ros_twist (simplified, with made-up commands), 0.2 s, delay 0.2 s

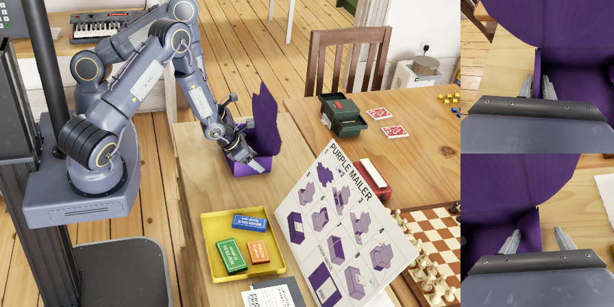R 555 -23 813, 68 2 -74, 3 -100 1, 71. L 550 177 793, 69 10 -72, 2 -99 -12, 20. Base. Camera 190 -1141 1764, 19 76 -62, 98 -21 3

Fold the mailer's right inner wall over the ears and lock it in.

right_twist: {linear: {x: 0.003, y: 0.005, z: -0.002}, angular: {x: -0.10, y: -0.06, z: 0.01}}
right_gripper: {position: 0.011}
left_twist: {linear: {x: 0.000, y: 0.002, z: 0.000}, angular: {x: 0.00, y: 0.00, z: 0.00}}
left_gripper: {position: 0.020}
cmd_vel: {linear: {x: 0.000, y: 0.000}, angular: {z: 0.00}}
